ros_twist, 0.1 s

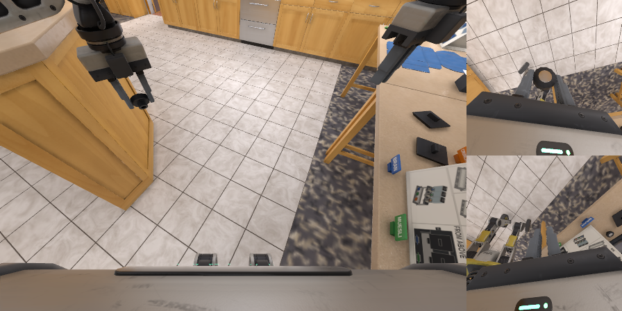R 458 -331 1112, 0 0 -100, 44 -90 0, 12. L 459 239 1052, 0 -1 -100, 53 -85 0, 40. Base. Head 0 54. Camera 112 1 1292, 58 0 -81, 0 -100 0

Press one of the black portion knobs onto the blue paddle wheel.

right_twist: {linear: {x: 0.000, y: 0.000, z: 0.000}, angular: {x: 0.00, y: 0.00, z: 0.00}}
right_gripper: {position: 0.012}
left_twist: {linear: {x: 0.000, y: 0.000, z: 0.000}, angular: {x: 0.00, y: 0.00, z: 0.00}}
left_gripper: {position: 0.030}
cmd_vel: {linear: {x: 0.274, y: -0.006}, angular: {z: -0.57}}
head: {pan: 0.00, tilt: 0.00}
